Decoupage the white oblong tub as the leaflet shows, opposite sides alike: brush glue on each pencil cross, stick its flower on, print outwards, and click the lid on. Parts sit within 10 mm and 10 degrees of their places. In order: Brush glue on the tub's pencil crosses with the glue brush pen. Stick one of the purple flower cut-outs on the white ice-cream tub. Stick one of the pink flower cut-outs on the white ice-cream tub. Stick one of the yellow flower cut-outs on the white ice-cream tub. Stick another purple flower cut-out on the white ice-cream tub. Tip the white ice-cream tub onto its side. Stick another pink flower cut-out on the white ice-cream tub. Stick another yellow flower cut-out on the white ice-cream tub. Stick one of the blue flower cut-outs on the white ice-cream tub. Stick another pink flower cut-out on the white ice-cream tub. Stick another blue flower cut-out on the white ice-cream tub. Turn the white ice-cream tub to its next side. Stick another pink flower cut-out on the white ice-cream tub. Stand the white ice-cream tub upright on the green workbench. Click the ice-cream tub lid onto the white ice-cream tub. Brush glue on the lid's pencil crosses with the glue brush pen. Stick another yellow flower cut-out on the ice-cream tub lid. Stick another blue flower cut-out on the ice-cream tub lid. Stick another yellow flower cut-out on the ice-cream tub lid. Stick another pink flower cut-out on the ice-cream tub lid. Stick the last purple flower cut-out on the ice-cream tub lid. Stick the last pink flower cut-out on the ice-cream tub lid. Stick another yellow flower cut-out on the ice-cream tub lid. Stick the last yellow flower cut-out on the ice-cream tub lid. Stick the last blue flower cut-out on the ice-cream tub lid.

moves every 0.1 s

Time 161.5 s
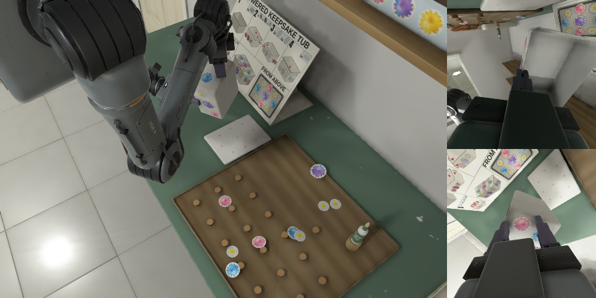C554 R500669449508596527505527404058e465654358 L483696440590500456543472586002e362652451

R500499500
R500497499
R500499490
R501505476
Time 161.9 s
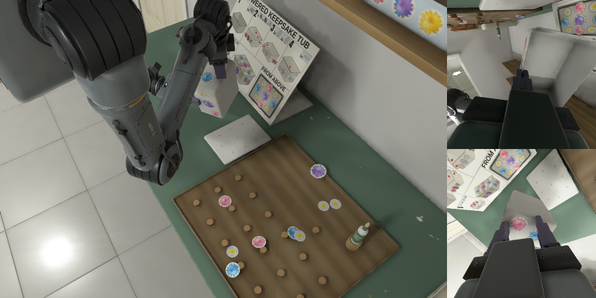C554 R500669446508596527505527404058e464654356 L484696441590499456542472586002e362652451

R500509474
R500509488
R501506500
hold
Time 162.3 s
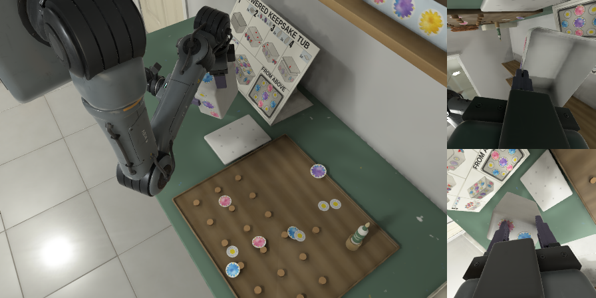C554 R500672441508596528505527404058e460654350 L483696441590500456543473586002e362652451

R500499499
R499495497
R500488492497494496500
R501481482493482489500
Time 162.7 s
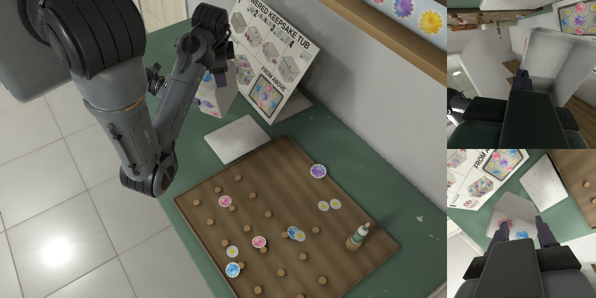C554 R500668438510596525513524404058e462654349 L483696441590499456542472586002e362652451

R503484470489474483500 L499502501503498505500e490498498
R504495459488470481500 L495504503508495514500
R509506454487469481500 L491505504510493521500
R516515455487469481500 L491505505511491522500
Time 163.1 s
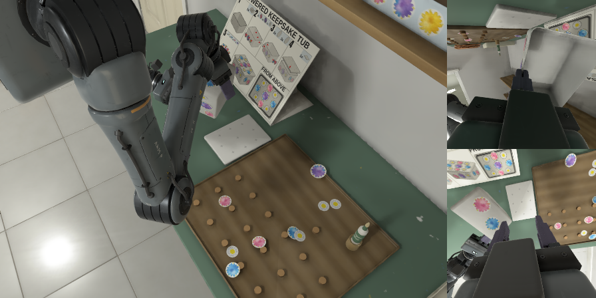C554 R503667420530594516559496419058e473652332 L481698442590526464542472586002e354650447

R521519465489468485500 L493504507512491521500
R520519477490466494500e465497478 L493504506511492521500
R517519486490466501500 L491505506511492521500
R514520489490468504500 L490505505510493520500
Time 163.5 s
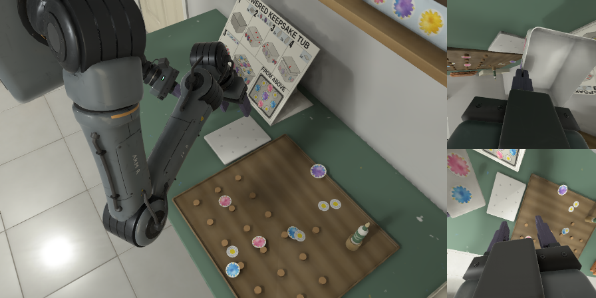C554 R511676410527595517590481461058e461650322 L477700445579558483541470586002e349648440

R517518490491469504500 L493504502509494518500
R521520490491467504500 L495504500507496520500e513504480
R522525490489464505500 L493505499506496524500e523506474
R524527491488463505500 L494505497505497526500e527507485
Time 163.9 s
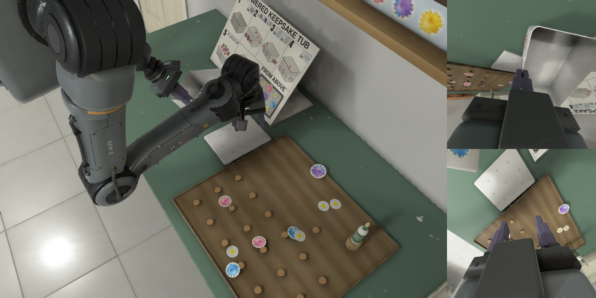C554 R520686405512598513598486516058e443652344 L474702445556583494544476587002e354649431

R527528491489463505500 L495505494504497526500
R528527491490463505500 L494506494504497526500
R525525492490466505500 L493507495504498527500
R515515495493480503500 L493509496504498525500
